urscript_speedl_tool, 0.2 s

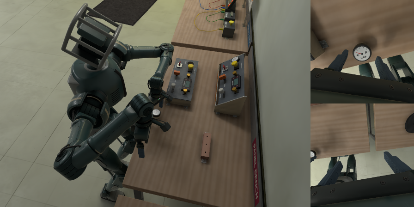R -38 783 523, 1 100 0, -15 0 -99, 110. L 8 1044 918, 0 100 0, -69 0 -72, 72. Base. Camera 1107, 0 73 68, 100 0 0

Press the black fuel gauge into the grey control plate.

speedl(in_tool([0.000, 0.000, 0.000, 0.00, 0.00, 0.00]), a=5) # right
rq_move(0) # right
speedl(in_tool([0.004, -0.001, 0.075, 0.00, 0.00, 0.00]), a=5) # left
rq_move(87) # left
set_base([0.000, 0.000, 0.00])
